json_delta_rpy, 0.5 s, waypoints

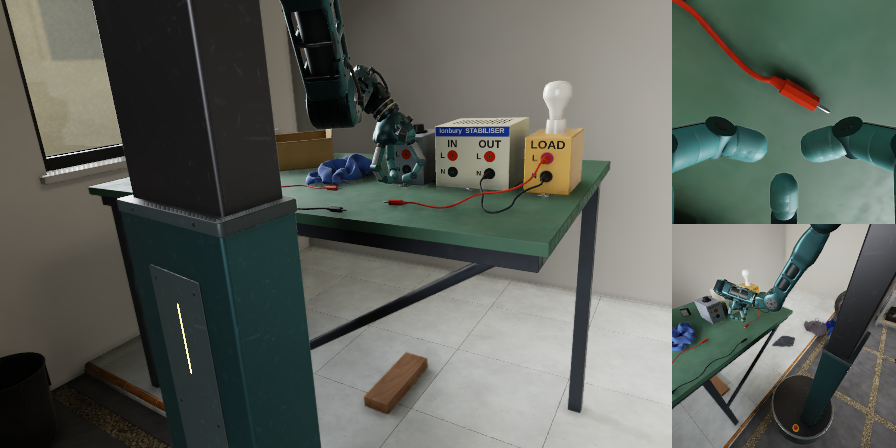R 484 131 50, 1 -2 -100, -31 95 -3, 26, tips 0 -21 137, 18 11 137, -19 11 136. Base. Camera -435 -523 305, 70 65 -30, 66 -74 -8

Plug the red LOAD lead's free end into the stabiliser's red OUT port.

{"arm": {"position": {"x": -17.7, "y": -34.0, "z": -36.9}, "rotation": {"roll": 0.0, "pitch": -0.1, "yaw": -0.1}, "thumb": {"thumb_x": 0.0, "thumb_y": 0.2, "thumb_z": -0.1}, "index": {"index_x": -0.3, "index_y": 0.4, "index_z": 0.1}, "middle": {"middle_x": 0.1, "middle_y": 0.3, "middle_z": -0.2}}}
